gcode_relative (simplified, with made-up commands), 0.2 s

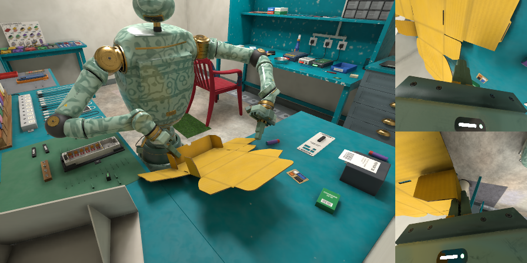R 413 -130 18, 41 49 -77, -88 0 -47, 3. L 591 154 87, 39 -68 -62, 35 74 -58, 0. Base. Camera 1037 -489 578, -68 51 -53, 60 80 -1

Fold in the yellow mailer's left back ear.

T1 G91 G1 X0.0 Y0.0 Z0.0 A0.0 B0.0 C0.0 S0.0
T2 G91 G1 X-0.7 Y0.6 Z-0.6 A-0.4 B-0.2 C0.0 S0.0
